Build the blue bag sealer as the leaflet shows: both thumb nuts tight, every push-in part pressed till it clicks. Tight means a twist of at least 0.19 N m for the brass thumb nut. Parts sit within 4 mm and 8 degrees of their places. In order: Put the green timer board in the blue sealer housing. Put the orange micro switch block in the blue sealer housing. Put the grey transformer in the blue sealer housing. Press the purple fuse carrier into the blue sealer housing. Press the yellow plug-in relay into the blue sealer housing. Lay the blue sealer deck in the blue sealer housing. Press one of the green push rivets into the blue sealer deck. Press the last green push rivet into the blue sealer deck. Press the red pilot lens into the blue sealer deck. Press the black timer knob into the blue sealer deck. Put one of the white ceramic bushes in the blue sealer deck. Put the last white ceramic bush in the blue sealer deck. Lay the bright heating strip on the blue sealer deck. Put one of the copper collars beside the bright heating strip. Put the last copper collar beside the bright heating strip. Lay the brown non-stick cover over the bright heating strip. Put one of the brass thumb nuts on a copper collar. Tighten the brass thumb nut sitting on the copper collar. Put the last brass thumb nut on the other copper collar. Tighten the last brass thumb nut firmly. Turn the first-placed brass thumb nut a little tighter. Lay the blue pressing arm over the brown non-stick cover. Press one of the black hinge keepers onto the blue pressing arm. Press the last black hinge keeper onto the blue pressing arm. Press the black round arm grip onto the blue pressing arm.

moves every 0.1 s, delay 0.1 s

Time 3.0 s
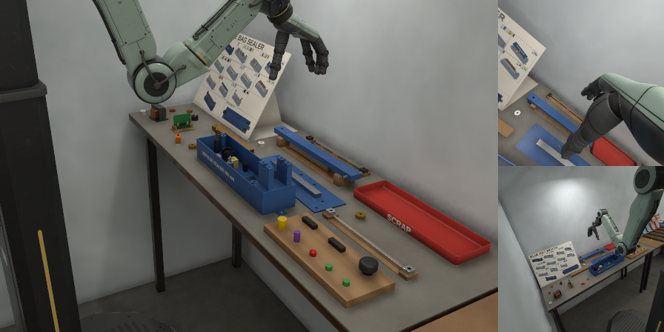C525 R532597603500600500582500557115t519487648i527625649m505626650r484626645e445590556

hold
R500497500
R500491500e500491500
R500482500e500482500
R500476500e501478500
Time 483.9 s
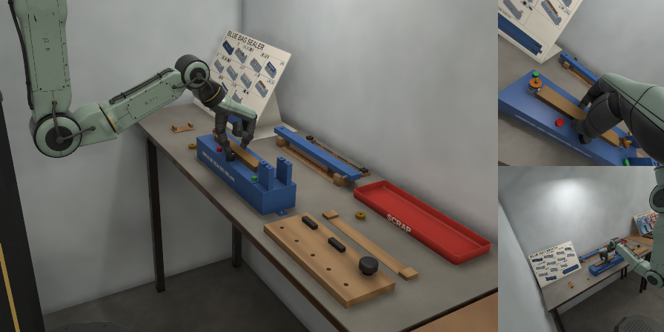C525 R493646587502600500588498548014t520533649i521579650m508554576r487552568e395613530

Rt500499500i500501500
Rt500499500i500501500
Rt500495500i499504500
Ri499504500
Rt501495500i500502500
Rt500496500
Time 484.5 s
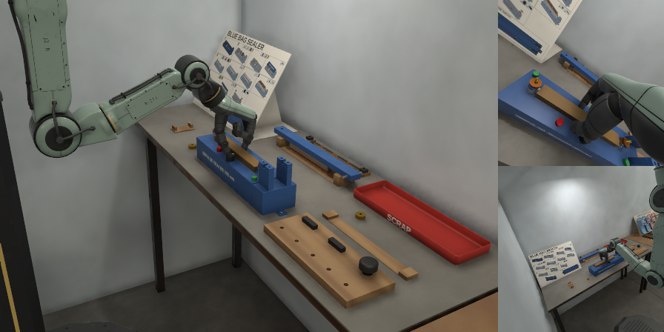C525 R493646586502600500588498548020t520530648i520583650m508554576r487552568e395613530

R501492499t500496500i500501500m500499504r500499503
R504478497500501500500m500499507r500499506
R514472489500504500500t499500500m500500507r500499506
R528478477500508500500m500500507r500499507
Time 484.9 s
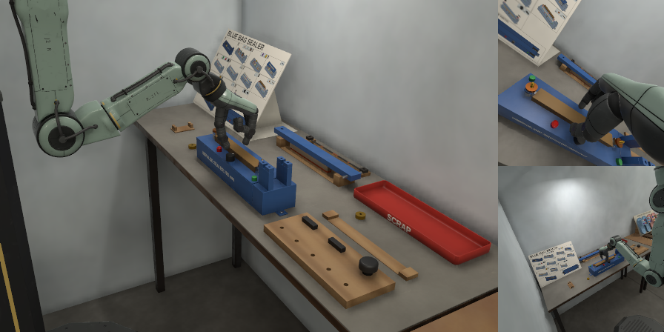C525 R495640585503600500589498546024t520526648i520584650m508553581r487551572e396613531

R538485470500511501500t500502500m500500507r500499506
R542487467500512501500i499500500m500500503r500498505
R542487466499512500500m499500503
R541487466499512500500m499500502
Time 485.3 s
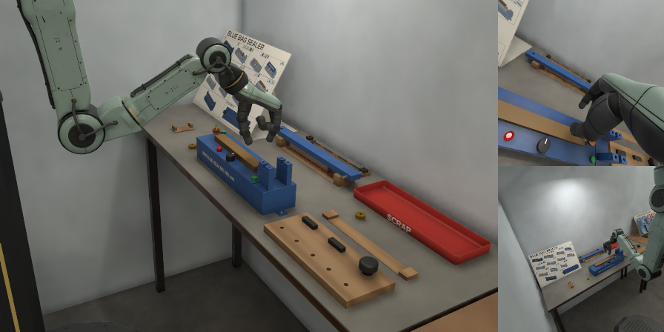C525 R511633572501600500595499531022t519527648i520584650m508553587r487549579e407613535

R541488467499512500500
R541491466499513500500
R541497466499513499500m500500501
R541505467500512499500
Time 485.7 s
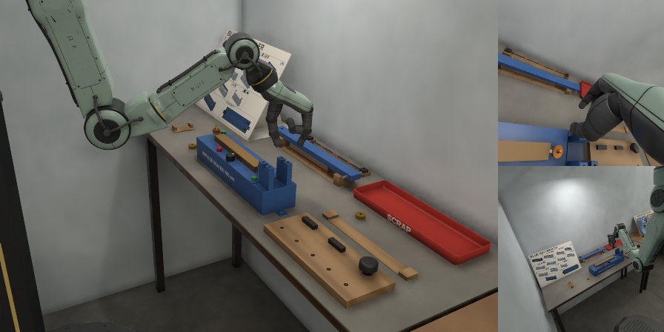C525 R530628557500600500599500513022t520527648i520585650m508552589r487548579e423611537

R539513468500512500500
R538521469499511500500
R537526470499511499500
R537527470500511499500
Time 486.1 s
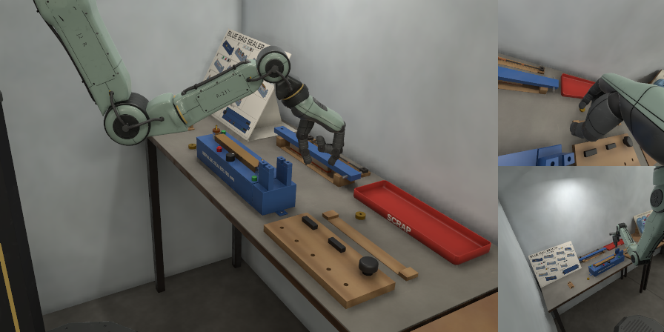C525 R547635543499600500600501496022t520527648i520585650m508552590r487548579e435607535

R537527471500511499500
R536527471499511499500
R531527474499510498500
R524525481499507498500
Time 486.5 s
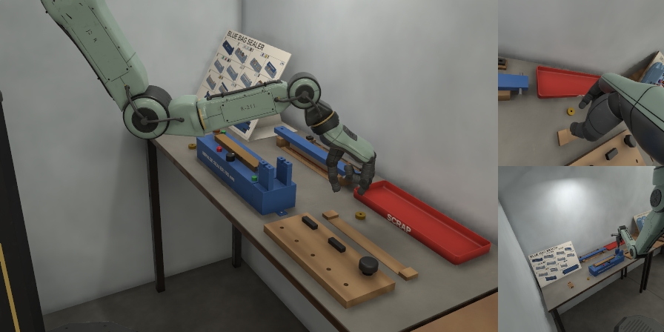C525 R563647530498600500598502479022t520528648i520585650m508552590r487548579e447602533

R514518489499504499500
R505508496500502499500
hold
hold
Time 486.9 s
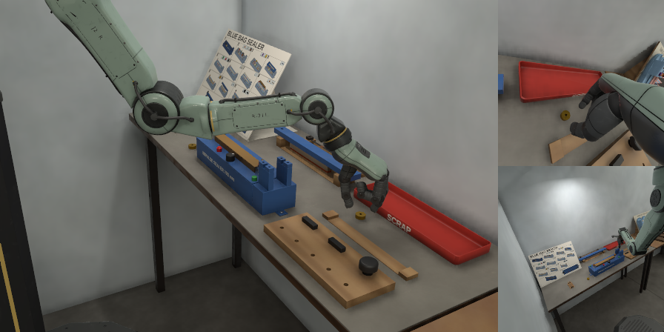C525 R569654526499600501596501474022t520528648i520585650m508552590r487548579e453599531

R500501501499500499500
R500501501
hold
hold
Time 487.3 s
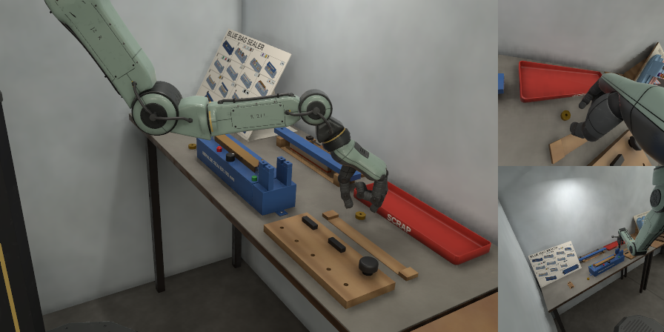C525 R568654526500600500596500474022t520528648i520585650m508552590r487548579e452599532

R501507507
R503515513501500500500
R503517511
R501514505t500501500i500497500
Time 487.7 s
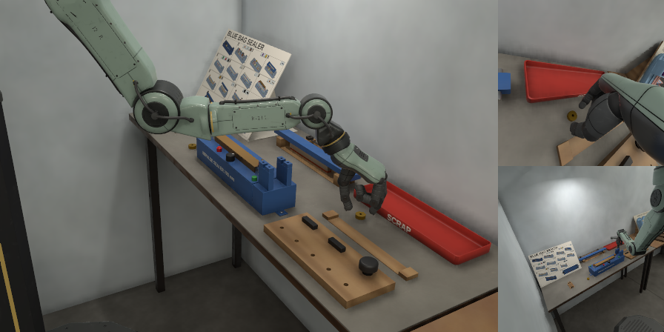C525 R569658529500600501596500474022t520528648i520585650m508552590r487548579e453599533

R500509502t500504500i501494500
R500505501t500508500i501491500
Rt500510500i501489500
R500501500t500510500i501494500
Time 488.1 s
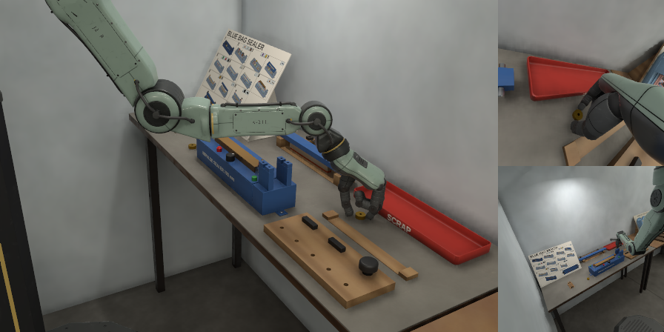C525 R569662530500600501596500474014t520533648i521578650m508552590r487548579e453599533

Rt500503500i501494500
Rt500501499i501496498m500500499
Rt500505498i501491497m500500497r500500498
Rt501511497i502487496m500500496r500500496
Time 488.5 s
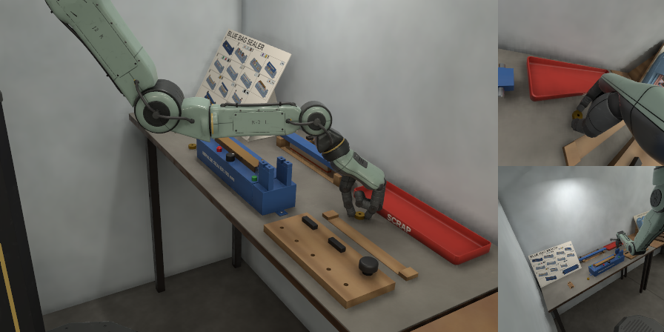C525 R569662530500600501596500474009t519535649i521574650m508552589r487548579e453599533

Rt501512497m500500496
Rt502513497m500500496r500500496
Rm500500496r500500497
Rm500500496r500500497
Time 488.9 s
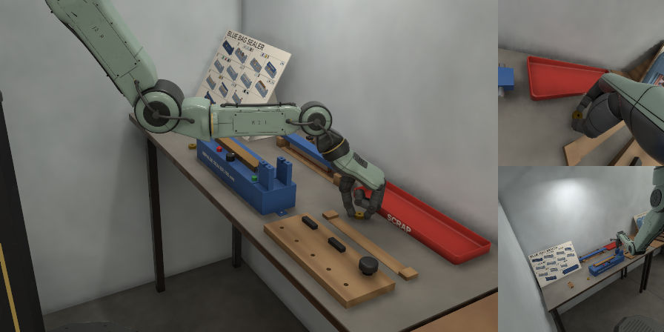C525 R569662530500600501596500474008t520536648i522573650m508553584r487548575e453599533

R500499500m500500496r500501497
R500492500
R500483501500499500500i501488496m500500496r500501497
R497474502500498500500
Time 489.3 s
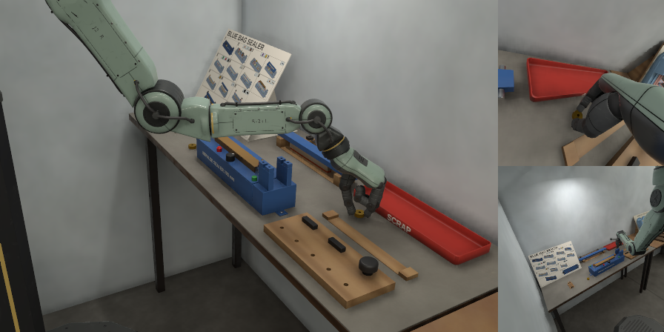C525 R569659530500600501596500474008t520536648i522573650m508553580r487549571e453599533

R492468503500497500500m500501497r500501497
R480468508500492500500
R469470514500487500500
R463472517500485500500m500500499r500501499
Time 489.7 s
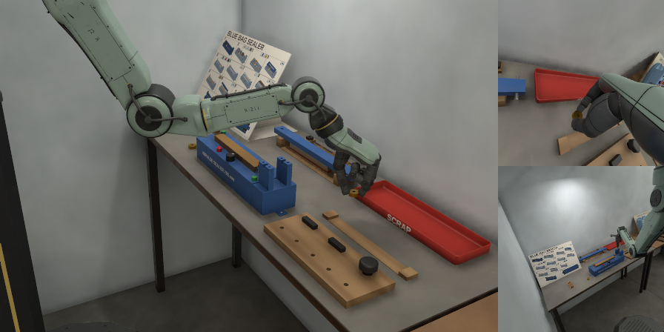C525 R563646533501600500598499483008t520536649i521573650m508554577r487550568e449601533

R461473518500484501500
R461473518500484501500
R461474517500484501500
R460479518500483501500
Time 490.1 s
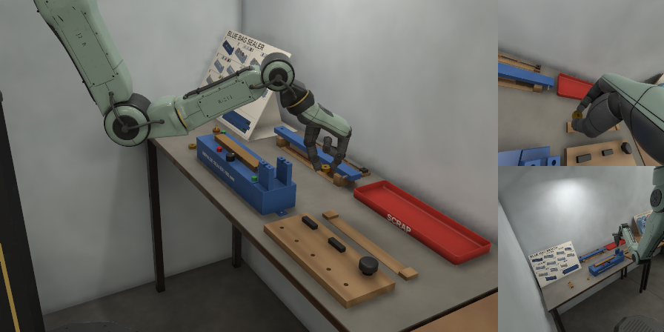C525 R546634540502600500600498506008t520536649i521573650m508554576r487551567e436607533

R460484518501483501500
R459490518501483501500
R458496519501483501500
R458499519501483501500
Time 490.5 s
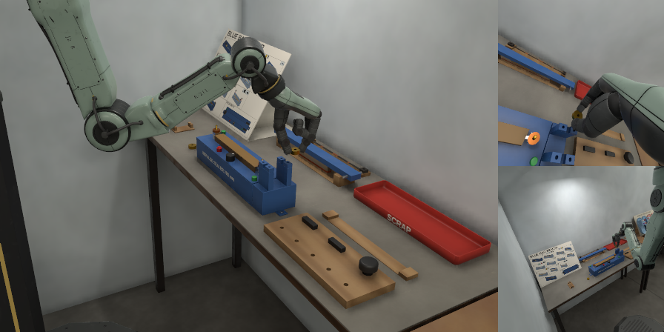C525 R528628548502600500595498531008t520536649i521573650m508554576r487551567e425610533

R460502518500483501500
R470512513500487501500
R481520508501492501500
R491515504
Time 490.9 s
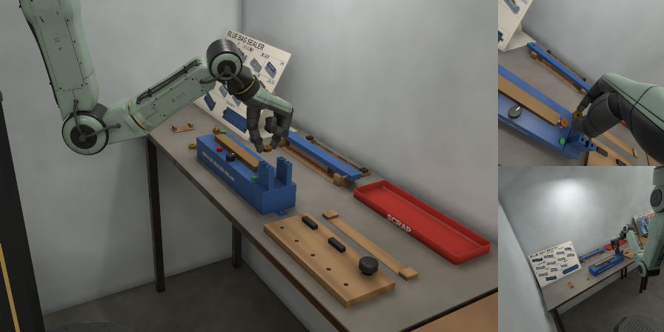C525 R513631555502600500586498551008t520536649i521573650m508554576r487551567e413613533

hold
hold
hold
hold
R500504500500499501500
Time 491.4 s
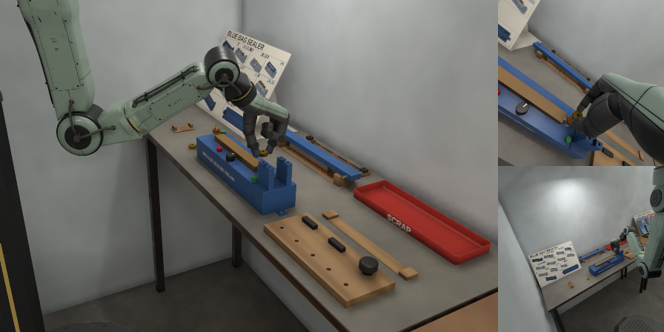C525 R512633556502600501585498552008t520536649i521573650m508554576r487551567e410613533

R499507499501499501500
R499507499
R500505500
R500503501
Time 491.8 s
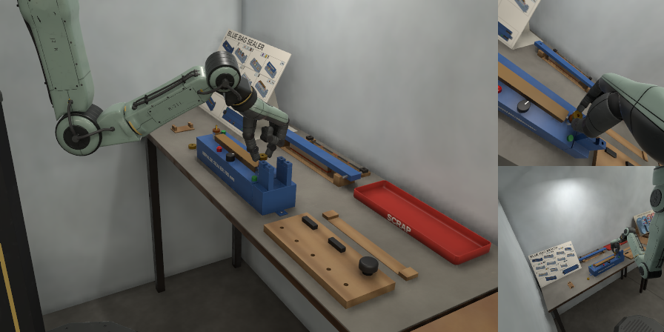C525 R511636555500600502585498553008t520536649i521573650m508554576r487551567e409613533

R500503500
R500502500
R500501500
hold
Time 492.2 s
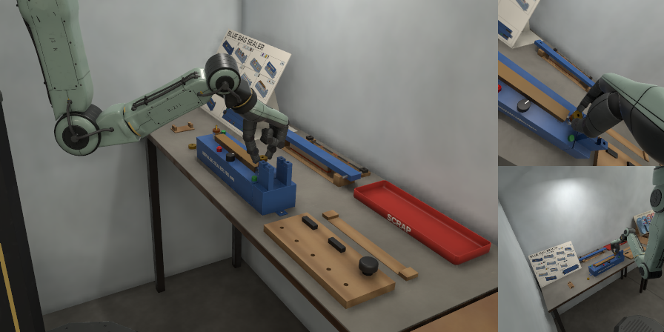C525 R511637555501600502585498553008t520536649i521573650m508554576r487551567e408613533

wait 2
R500501500
R500502500
R500503500
R500503500t501509498i501492498
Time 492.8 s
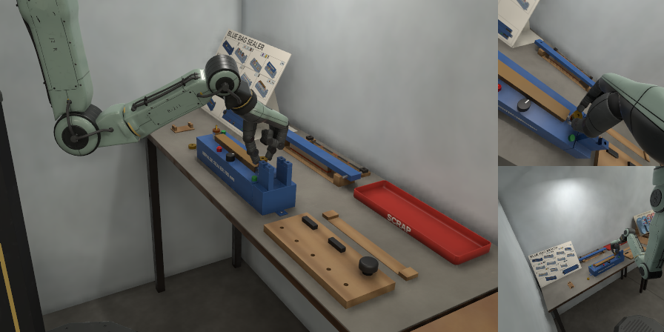C525 R511638555501600502585498553008t520536648i521573650m508554576r487551567e408613533

Rt500503499i500497499
Rt500499500i500500499
Ri500500499
Rt500499500i500501500
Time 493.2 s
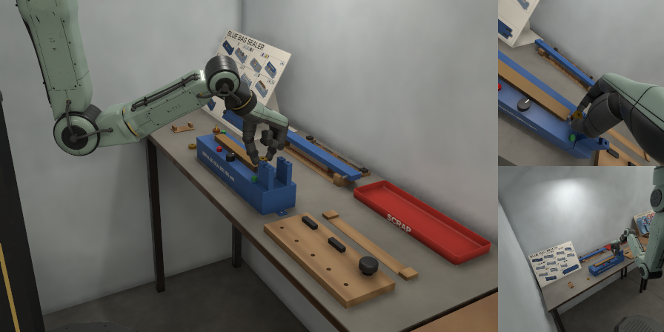C525 R511638555501600502585498553010t520535648i521574650m508554576r487551567e408613533

Rt500499500
Rt500497500i499503500
Rt500494500i499507500m500499503r500499503
Rt500496500i499506500m500500505r500497507
Rt500499500m500497507r500497508
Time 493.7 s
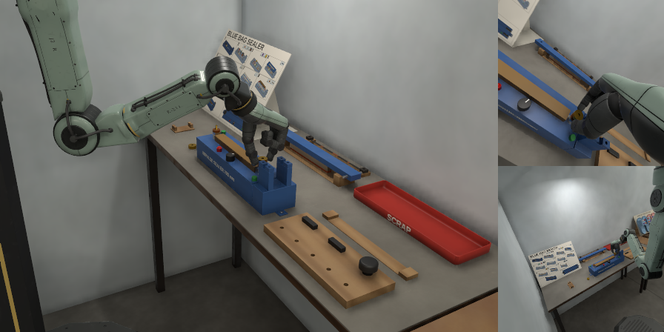C525 R511638555501600502585498553015t520532649i521578650m508553576r487551568e408613533

R500500500m500499508r500498508
R499503500499500501500m500500505r500500506
R498505498498500501500m500501505
R497503490m500501504
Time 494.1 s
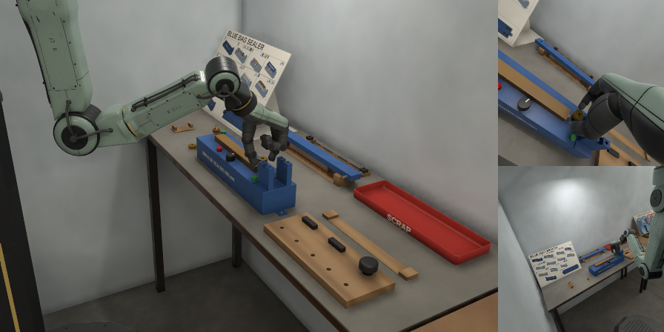C525 R511639555500600502585499553017t520530649i520582650m508551585r487548578e408613533

R494501481m500500503
R489500481m500501502
R484500487
R480500497i501495499
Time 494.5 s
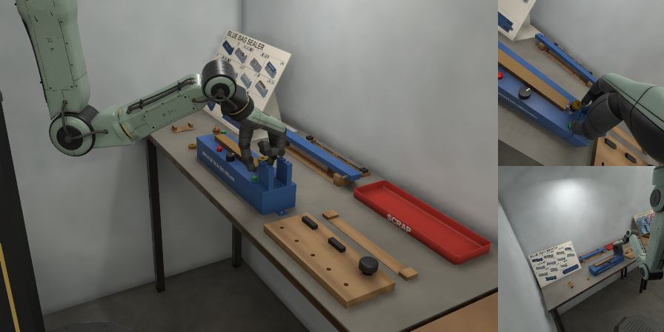C525 R509640549500600501585499553019t520530649i519586651m508552589r487548579e405613533

R478500507i501494499
R486501517i501494499
R497502524
R509501520i500503501
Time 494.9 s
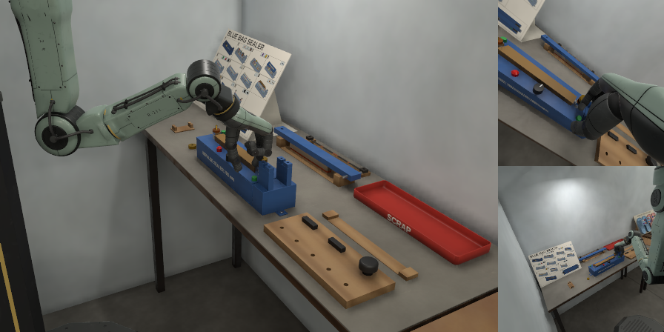C525 R501640550500600501585499552015t520530649i521577649m508553589r487548579e398613533

R518501512i499506501
R520501501i499508502
R518500492i498509502
R513499484i497508502
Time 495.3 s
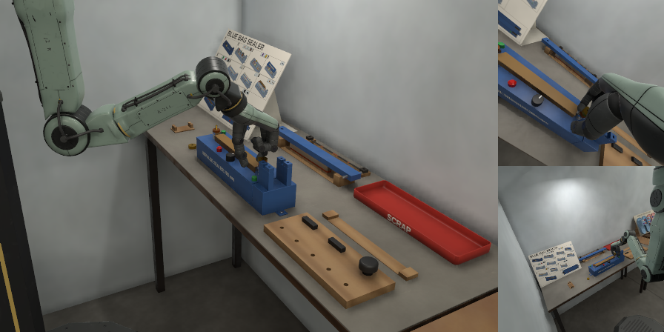C525 R506640556499600501584500554015t520531649i522577649m508553589r487548579e403613533

R505500480
R495500482i499498499
R486500488i500497499
R480500497i500495499
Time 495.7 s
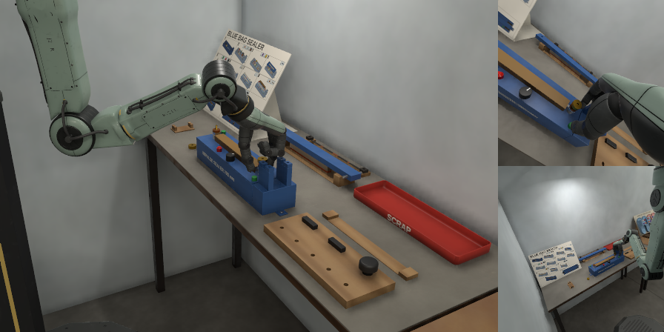C525 R509640549500600501585500553020t520531649i519587651m508553589r487548579e405613533

R479500507i500494499
R487500517i501494499
R497501525i500499499
R509501521
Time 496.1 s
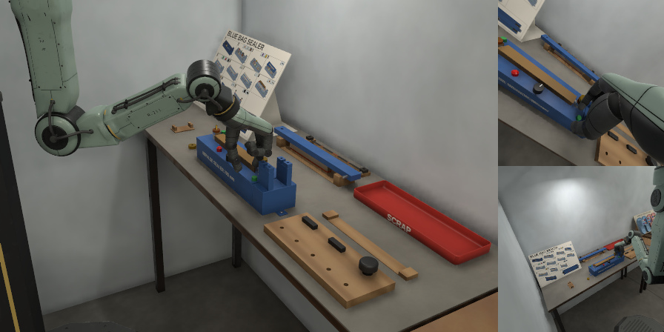C525 R501640550500600501585500552016t520530649i521578649m508553589r487548579e398613533

R518501512i499505501
R521501501i498507502
R519500492i498509502
R513499483i497509502
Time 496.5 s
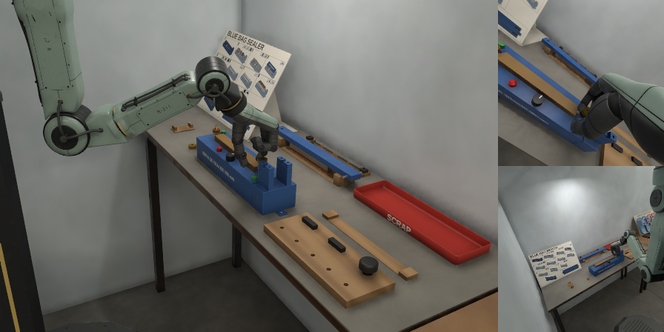C525 R506640556499600501584500554015t520531649i522576649m508553589r487548579e403613533

R505500479
R495500482i499498500
R486500489i500497499
R481500498i500495499
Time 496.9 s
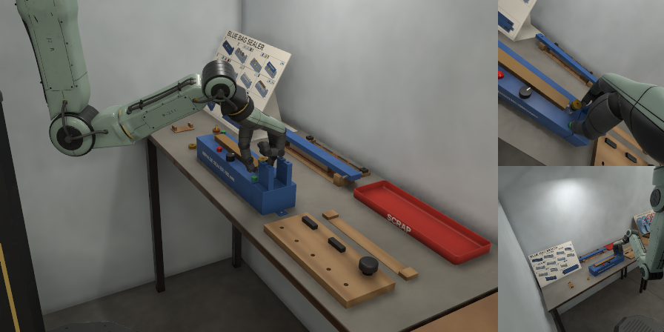C525 R508640549500600501585500553020t520531649i519587651m508553589r487548579e405613533

R479500507i501493499
R487500517i501493499
R497501525
R509501521
